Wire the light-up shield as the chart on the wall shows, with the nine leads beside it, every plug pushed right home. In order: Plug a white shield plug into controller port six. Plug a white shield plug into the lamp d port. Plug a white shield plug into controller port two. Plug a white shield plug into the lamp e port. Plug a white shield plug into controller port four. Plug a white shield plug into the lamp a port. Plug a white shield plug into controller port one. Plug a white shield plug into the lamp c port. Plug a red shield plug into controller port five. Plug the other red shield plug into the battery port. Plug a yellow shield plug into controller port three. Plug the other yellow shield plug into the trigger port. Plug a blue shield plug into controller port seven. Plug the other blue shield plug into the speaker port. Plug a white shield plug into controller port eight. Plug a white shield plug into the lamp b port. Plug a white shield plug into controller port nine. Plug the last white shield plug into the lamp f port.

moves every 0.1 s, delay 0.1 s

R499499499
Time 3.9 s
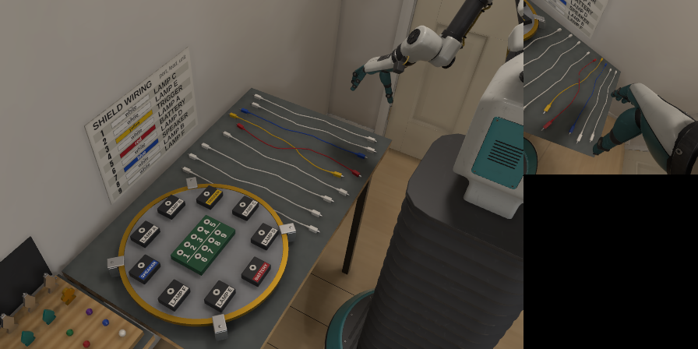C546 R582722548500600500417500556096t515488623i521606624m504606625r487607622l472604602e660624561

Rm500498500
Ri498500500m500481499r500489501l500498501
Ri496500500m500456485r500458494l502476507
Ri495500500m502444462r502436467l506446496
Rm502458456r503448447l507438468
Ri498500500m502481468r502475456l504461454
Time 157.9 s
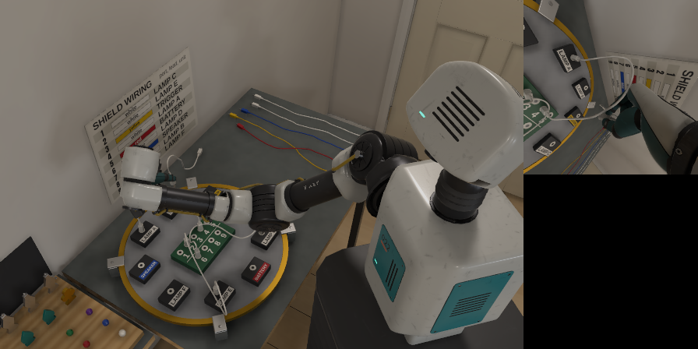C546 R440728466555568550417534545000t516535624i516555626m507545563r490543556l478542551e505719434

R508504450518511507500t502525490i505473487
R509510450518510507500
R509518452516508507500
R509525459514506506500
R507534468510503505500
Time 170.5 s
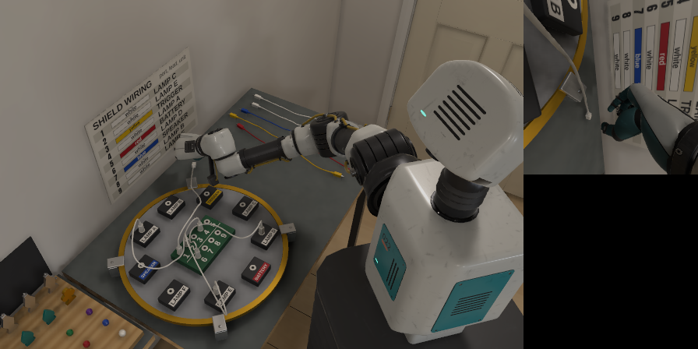C546 R446765526501577564400500502013t515527624i515567625m506544574r490540566l478539559e544703479

hold
R501499500498500500500
R501501501496499500500
R501505504492499499500
R501508505488498499500
R500508506485498499500
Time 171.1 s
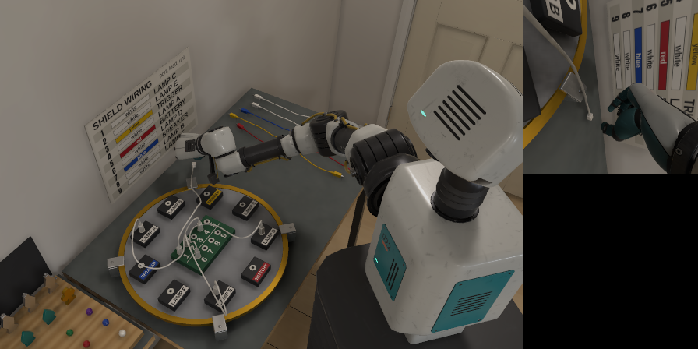C546 R446767526501580560400500501013t515527624i515567625m506544574r490540566l478539559e544702480

R500507506485498500500
R500507505486498500500
R500508505487498500500
R500507505488499500500
R500506504489499500500
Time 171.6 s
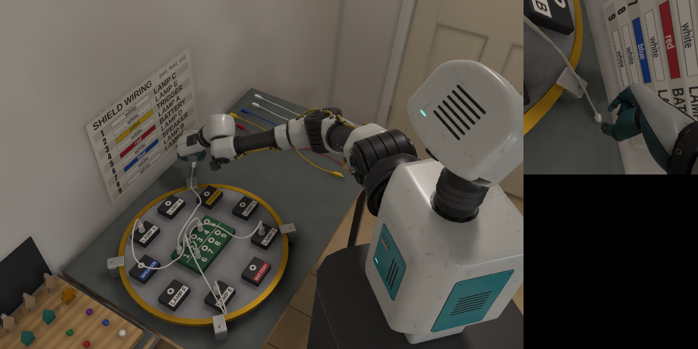C546 R446772529500591541400501497013t515527624i515567625m506544574r490540566l478539559e539700480

R501507502490499500500
R500507500492498500500
R500509498495499500500
R500508497
R501507497499500500500
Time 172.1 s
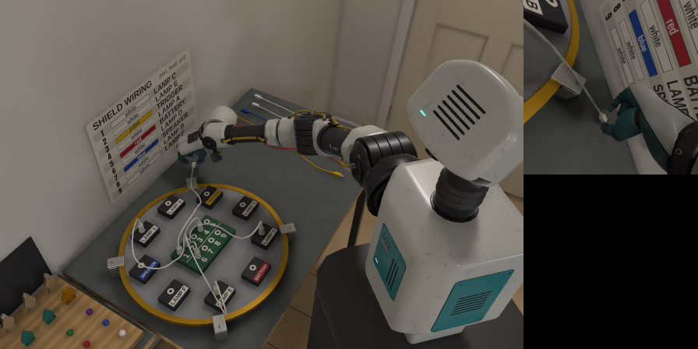C546 R445777531499596527400500495013t515527624i515567625m506544574r490540566l478539559e532701477

R501503498
R502501498
hold
hold
hold
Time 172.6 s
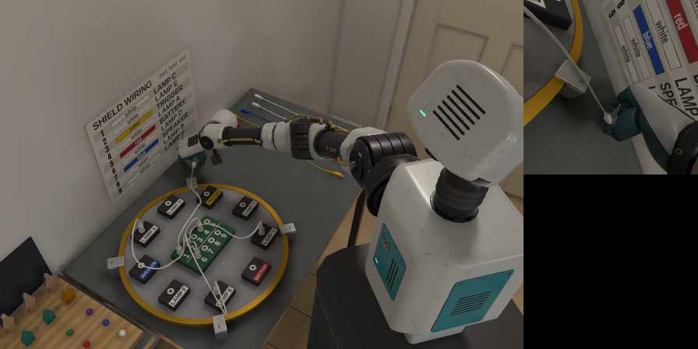C546 R445780530499597526400500495013t515527624i515567625m506544574r490540566l478539559e530702475

hold
hold
R502496497
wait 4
Rt500506500i500495500
hold
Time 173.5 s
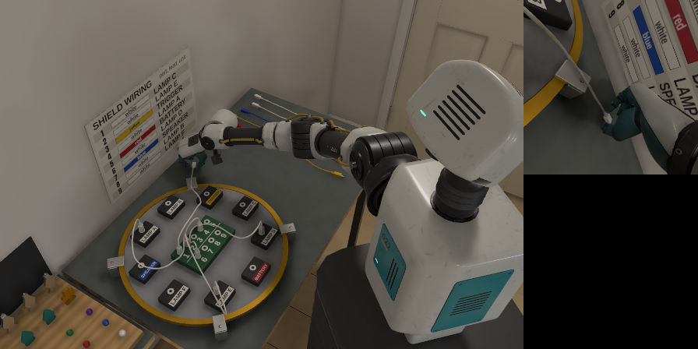C546 R445779530499597526400500495013t515527624i515567625m506544574r490540566l478539559e531702476

Ri500495500
Rt500505500i501495500
Rt500505500i501495500
Ri501495500
Rt500501499i500498499
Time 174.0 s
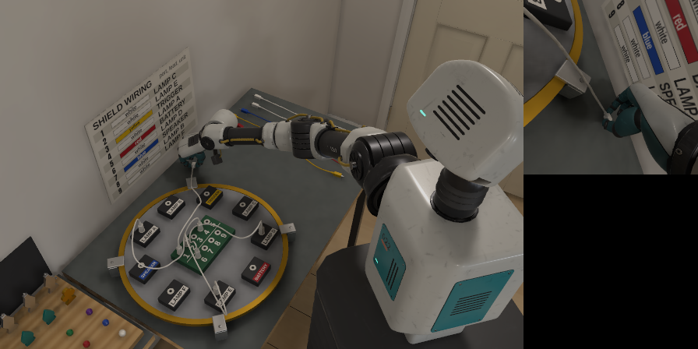C546 R445779530499597526400500495002t515534625i516560626m506544574r490540566l478539559e531702476

Rt501510496i501489496m500500499r500500498l501500499
Rt502520492i503481492m500500497r500500497l501500497
Rt503526489i504476489
Rm500500497r500500497
Rt503524490i504477489m500500497r500500497l500500498
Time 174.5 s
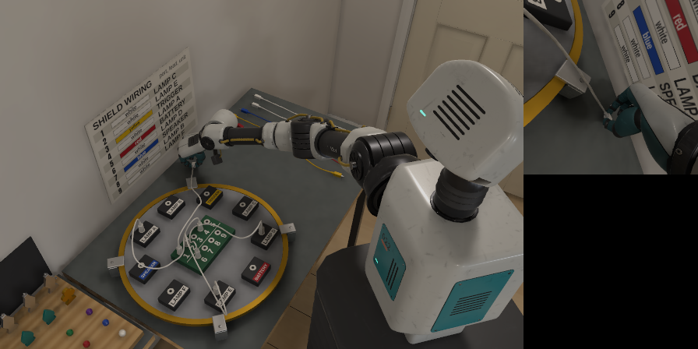C546 R445779530499597526400500495000t515536624i516557625m506544572r490540564l479539557e531702476

Rt504523491i502476489m500500497l500501498
Rm500500497r500500497l501501498
Rt507523491m500500497r500500497l500501498
hold
Rm500500497r500501497l500500498
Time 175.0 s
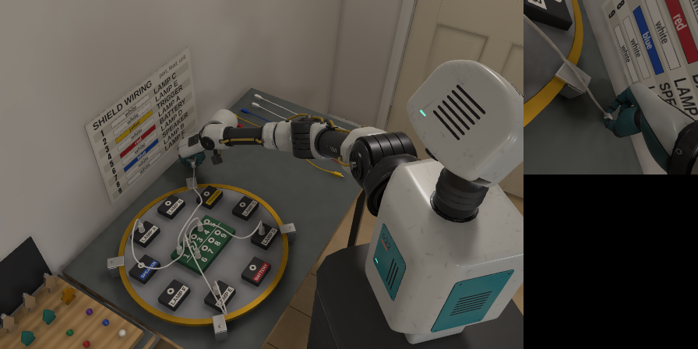C546 R445779530499597526400500495000t513537624i517557625m506544568r491540560l479540554e531702476

hold
Rm500500497l500501498
R501495497m500501498r499501499
R501491497
R501485496
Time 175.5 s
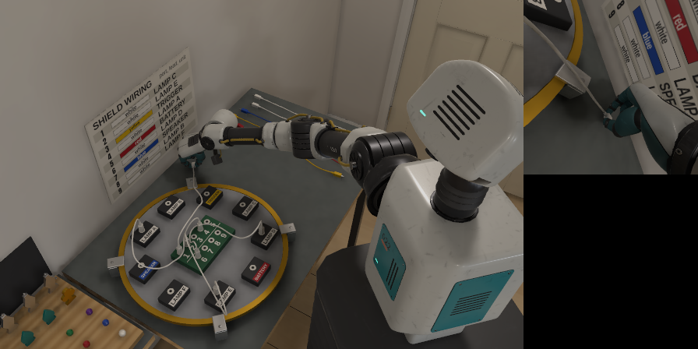C546 R445779530499597526400500495000t514537624i517557625m506544564r490541557l478541551e531702476

R500479493i503477489r500502499
R496471486499499499500
R491466478498498498500
R486459470497496495500
R484456466496495493500
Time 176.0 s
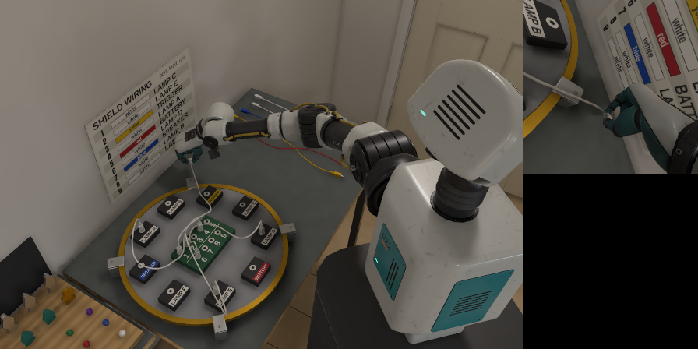C546 R444770526499597525400501494000t515537624i519557625m506545563r490543556l478542551e536695482

R484450466496494491500
R488447468495494490500t506523490
R495446474495493488500
R504449481494492487500
R511455488492490486500
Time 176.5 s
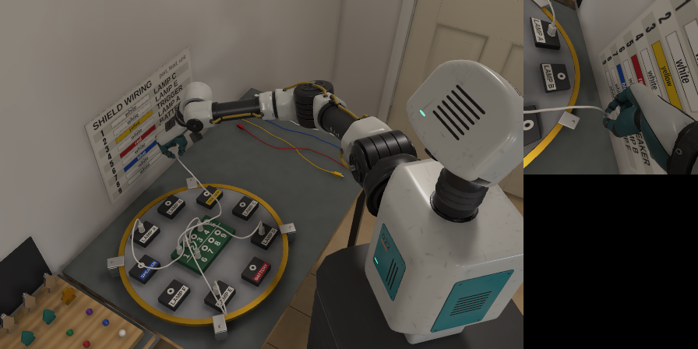C546 R438748512511598519402514485000t515537624i519557625m506545563r490543556l478542551e532683486

R517463491489489488500
R518473490486488490500
R518479486484488493500t507523490
R515483476483488494500
R514483466483487494500
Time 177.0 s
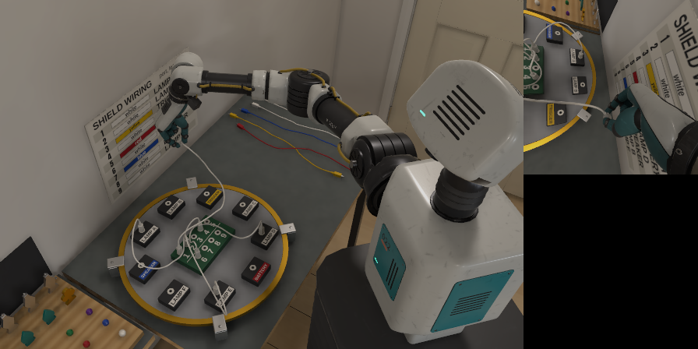C546 R444733506526596506410526464000t515537624i519557625m506545563r490543556l478542551e527676486

R513482455484486493500
R513481449486485492500
R515483443488485491500
R516486442489485491500
R516493443488486492500
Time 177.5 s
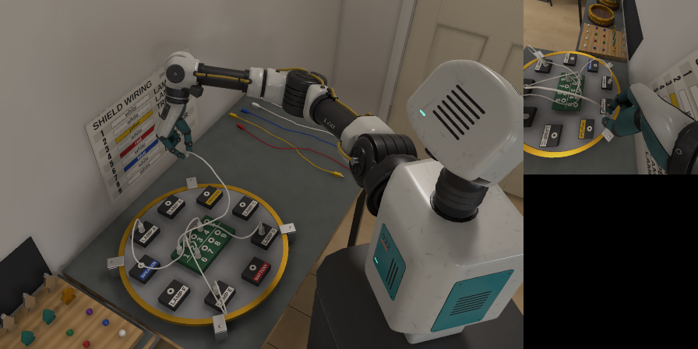C546 R450725486537592490424524440000t518537624i519557625m506545563r490543556l478542551e526676485

R514498448487487493500
R511502457487490495500
R507503466489492497500
R504503477492495498500
R503502486495497499500
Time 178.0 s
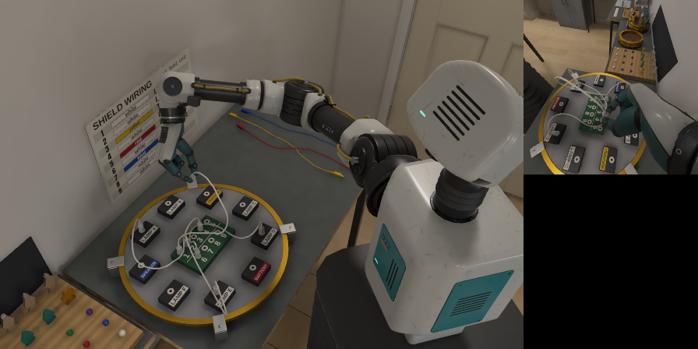C546 R455724464548586482440518422000t518537624i519557625m506545563r490543556l478542551e524682483

R502501493
R501499497499500500500
hold
hold
hold
